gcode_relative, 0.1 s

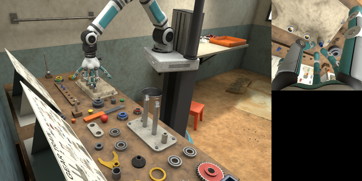R 557 190 96, 0 0 -100, 9 100 0, 23, tips 0 -20 146, 106 -34 135, 12 15 146, -12 15 147, -108 -35 133. Base. Camera 588 1258 572, -24 -86 -45, -97 25 4

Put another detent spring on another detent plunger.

G91 G1 X21.2 Y-10.8 Z-1.9 A0.0 B0.0 C0.8 S24.9
M100 (index) 1.2 -0.3 -0.9
M100 (little) -1.0 -0.9 -0.7
